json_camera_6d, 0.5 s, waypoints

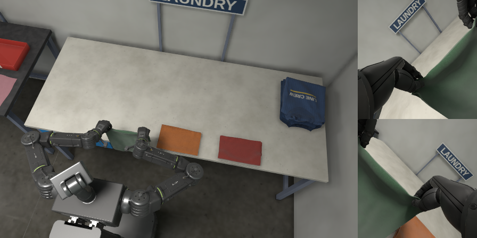R -211 84 1576, -2 12 99, 1 -99 12, 1, tips 11 33 104, 14 48 105, 3 45 105, -11 40 102, -23 42 92. L -402 52 1586, 10 15 98, -34 93 -11, 0, tips 14 -31 105, 18 -45 106, 3 -42 104, -11 -38 103, -24 -40 92. Base. Camera 2467, 2 -45 -89
{"right": {"position": [-0.211, 0.084, 1.576], "rotation": [-1.000, -0.012, -0.016, 0.010, -0.992, 0.124], "gripper": 0.001, "thumb": [0.011, 0.033, 0.104], "index": [0.014, 0.048, 0.105], "middle": [0.003, 0.045, 0.105], "ring": [-0.011, 0.040, 0.102], "little": [-0.023, 0.042, 0.092]}, "left": {"position": [-0.402, 0.052, 1.586], "rotation": [0.935, 0.326, -0.139, -0.341, 0.934, -0.106], "gripper": 0.000, "thumb": [0.014, -0.031, 0.105], "index": [0.018, -0.045, 0.106], "middle": [0.003, -0.042, 0.104], "ring": [-0.011, -0.038, 0.103], "little": [-0.024, -0.040, 0.092]}, "base": [0.000, 0.000, 0.000]}

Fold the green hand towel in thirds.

{"right": {"position": [-0.207, 0.054, 1.522], "rotation": [-1.000, -0.019, -0.019, 0.015, -0.985, 0.169], "gripper": 0.000, "thumb": [0.017, 0.060, 0.090], "index": [0.016, 0.032, 0.098], "middle": [0.004, 0.038, 0.101], "ring": [-0.011, 0.040, 0.102], "little": [-0.023, 0.042, 0.092]}, "left": {"position": [-0.401, 0.021, 1.533], "rotation": [0.936, 0.323, -0.142, -0.342, 0.928, -0.147], "gripper": 0.000, "thumb": [0.017, -0.061, 0.089], "index": [0.016, -0.026, 0.097], "middle": [0.004, -0.037, 0.102], "ring": [-0.011, -0.039, 0.103], "little": [-0.023, -0.040, 0.092]}, "base": [0.000, 0.000, 0.000]}
